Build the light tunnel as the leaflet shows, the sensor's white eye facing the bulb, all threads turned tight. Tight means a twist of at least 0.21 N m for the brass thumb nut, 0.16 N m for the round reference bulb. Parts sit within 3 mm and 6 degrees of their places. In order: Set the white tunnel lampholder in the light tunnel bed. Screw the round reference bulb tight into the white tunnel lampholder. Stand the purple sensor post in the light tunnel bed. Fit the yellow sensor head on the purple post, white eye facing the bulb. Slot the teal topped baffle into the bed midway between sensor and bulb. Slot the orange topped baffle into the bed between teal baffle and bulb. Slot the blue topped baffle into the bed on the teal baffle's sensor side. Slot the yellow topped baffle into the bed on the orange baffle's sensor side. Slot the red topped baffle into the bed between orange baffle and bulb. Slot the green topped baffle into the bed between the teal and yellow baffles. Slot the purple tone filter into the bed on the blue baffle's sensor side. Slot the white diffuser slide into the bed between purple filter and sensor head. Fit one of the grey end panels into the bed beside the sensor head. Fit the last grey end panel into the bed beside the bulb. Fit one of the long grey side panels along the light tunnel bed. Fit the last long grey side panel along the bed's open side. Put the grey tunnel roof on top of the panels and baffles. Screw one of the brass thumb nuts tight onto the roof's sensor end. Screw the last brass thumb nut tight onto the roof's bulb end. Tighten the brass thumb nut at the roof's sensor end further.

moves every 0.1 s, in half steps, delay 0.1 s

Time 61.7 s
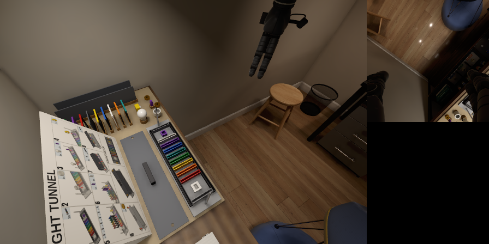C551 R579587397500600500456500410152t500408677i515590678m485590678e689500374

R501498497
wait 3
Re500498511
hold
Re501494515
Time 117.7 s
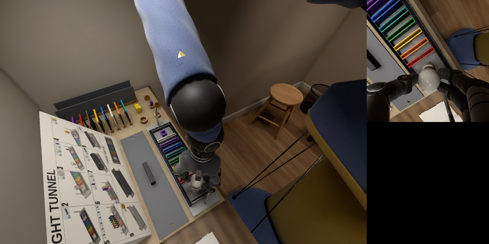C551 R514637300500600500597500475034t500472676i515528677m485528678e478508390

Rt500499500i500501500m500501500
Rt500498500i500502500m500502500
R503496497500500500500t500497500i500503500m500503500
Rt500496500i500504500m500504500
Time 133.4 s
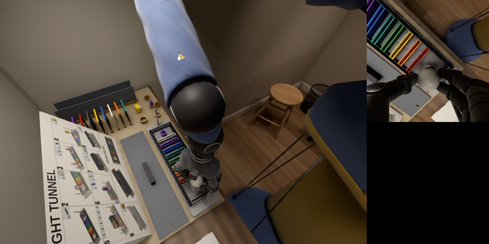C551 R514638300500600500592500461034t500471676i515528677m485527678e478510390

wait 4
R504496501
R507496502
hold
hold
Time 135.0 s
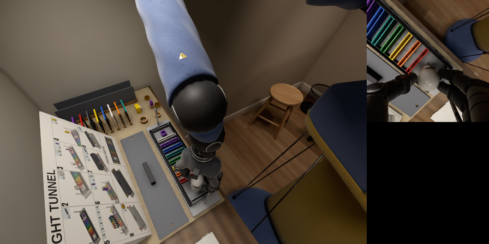C551 R515638301500600500592500461041t500467676i515530678m485530678e478510390

Rt500499500i500502500m500503500
Rt500499500
hold
Ri500501500
Rt500499500
Ri500501501
hold
hold
R502500499
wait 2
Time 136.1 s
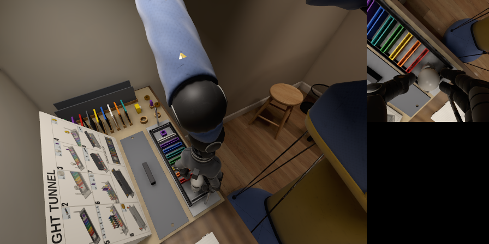C551 R515638301500600500592500461048t500464676i515534678m485534678e478511391

R503498497
hold
R501496497
R501490497
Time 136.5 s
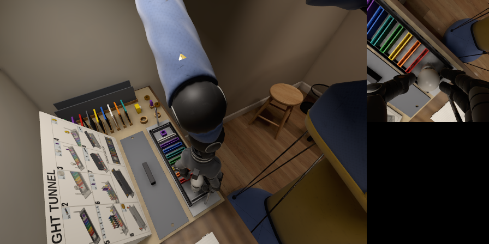C551 R515638301500600500592500461048t500464676i515534678m485534678e478511390

R502480499
R502460499
R500442506
R483430536e530442559
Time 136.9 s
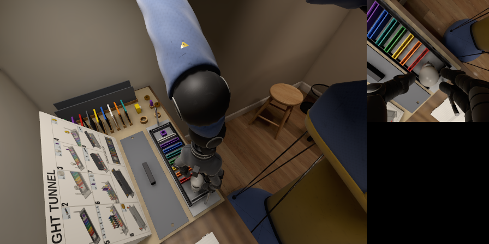C551 R515631301500600500592500461048t500464676i515534678m485535678e479505392

R469430567502498499500t500503501i500495500m500496501e549440606
R455446593500496500500t500511501i500488500m500489501e570458634
R449466606500496500500t500511500i500488500m500488500e581480641
R446480609502496499500t500502499i500499499m500498499e585494633
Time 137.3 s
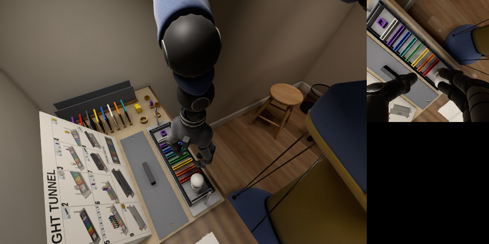C551 R507620316500600500593500463036t500470677i515528678m485529679e488496410

R444488610t500506498i500495498m500495498e587502622
R445494607503498501500t500504500i500496500m500496500e588508613
R446496609503496501500t500504500i500496500m500496500e588510600
R447496611503496501500t500508498i500494499m500493499e589512593
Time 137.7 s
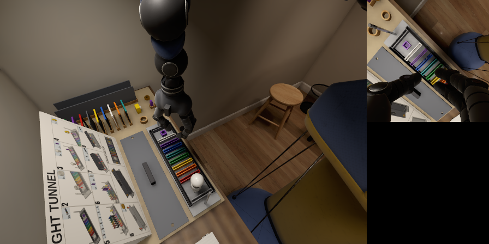C551 R495618340501600499594499465023t500477676i515522678m485523678e506496436

R445496612t500501500i500499500m500498500e585514582
R446498609501496502500t500504499i500497499m500497499e580514569
R444498610t500497502i500502501m500502501e574514558
R444500610503496501500t500502500i500498500m500498500e568516552
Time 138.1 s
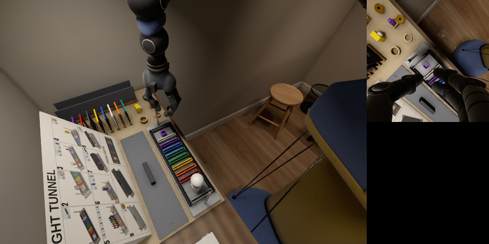C551 R483618365501600499595499468017t500480675i515519677m485519677e525498454

R446502609t500498501i500501501m500501501e557516541
R447512606503498501500e552518537
R448522604503496503500e543518529
R454534589m500501500e526520518
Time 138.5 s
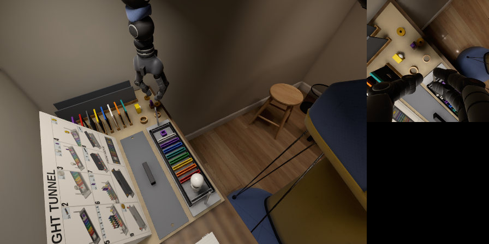C551 R472621389501600499595499470018t500479676i515520678m485520678e537501463

R462542571501498502500e514520510
R474558550e503522503
R483570536e492522496
R491564516e487520494
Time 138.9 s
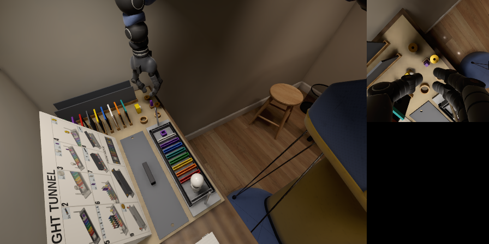C551 R464632404501600499596499472019t500478676i515520678m485520678e541505466

R497550503e490520495
R501528497
hold
R503496497
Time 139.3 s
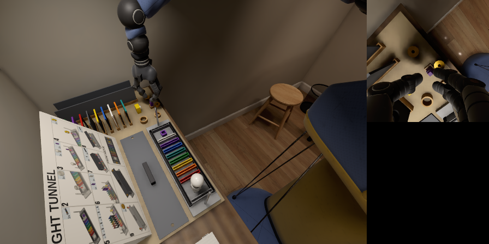C551 R463642405500600500596500472019t500478676i515520678m485520678e539508465

hold
hold
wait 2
R501496497
hold
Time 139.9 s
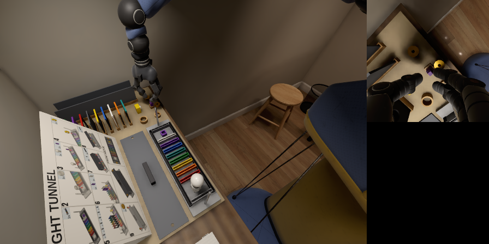C551 R463642405500600500596500472019t500478676i515520678m485520678e539508465

hold
hold
R503514501
R503532503502498499500
R505542502e490526495
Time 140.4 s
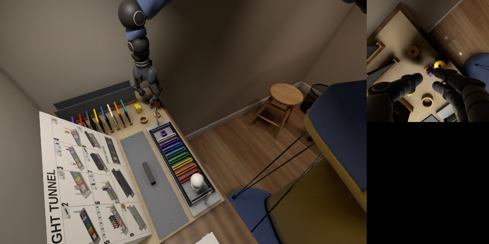C551 R463644406500600500596500472019t500478676i515520678m485520678e539509465

R504538499e496534501
R504520499
R502504499
hold
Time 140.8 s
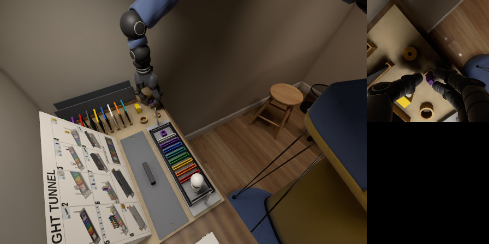C551 R463651406501600501596500472019t500478676i515520678m485520678e537513464

R503496497t500504500i500496500m500496500
Ri500495500m500495500
Rt500504500
Rt500504500i500495500m500495500
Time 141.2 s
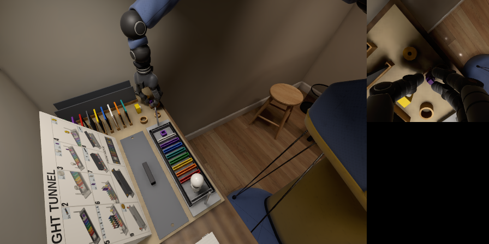C551 R463651406500600501596500472013t500482676i515516678m485517678e537514464

Rt500504500i500495500m500495500
Rt500504500i500495500m500495500
Rt500499500i500495500m500495500
Rt500503499i500498499m500498499
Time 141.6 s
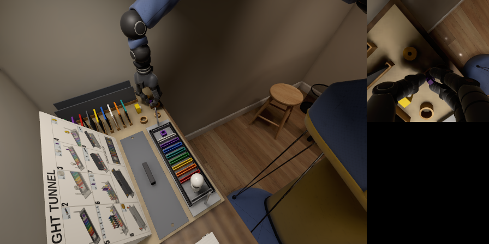C551 R463651406500600501596500472006t500484677i515513679m485513679e537514464

Rt500507497i500496498m500496498
Rt500511495i500495497m500495497
Rt500510496i500494497m500494497
Ri500493497m500493497
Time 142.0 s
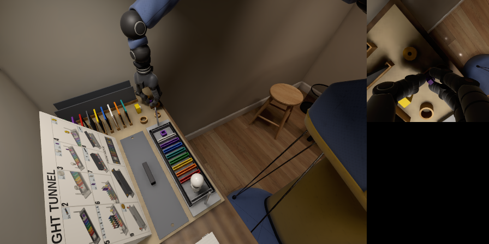C551 R463651406500600501596500472004t500486676i515512678m485512678e537514464

Rt500509497
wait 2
R502474499
R502448499
R505416496
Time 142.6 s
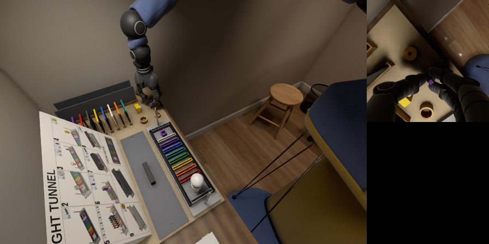C551 R463649406500600500596500472004t500486676i515512678m485512678e538513464

R505392492
R509380484e518466508
R513380472e510464503
R521390452e499470498
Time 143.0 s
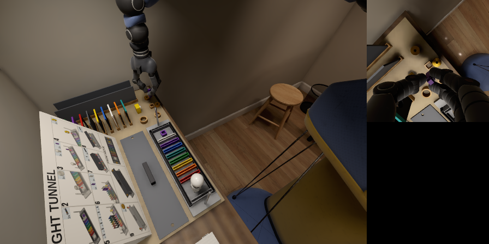C551 R464629404500600500596500472004t500486676i515512678m485512678e543508467

R528406430e486472490
R537436410500502500500e471476479
R542466393e457476471
R546494387e445464460
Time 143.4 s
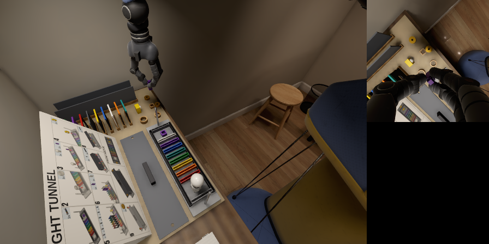C551 R469610391499600500596501472004t500486676i515512678m485512678e541501466

R545518390e440476458
R538542405e443498461
R532564424
R523574447
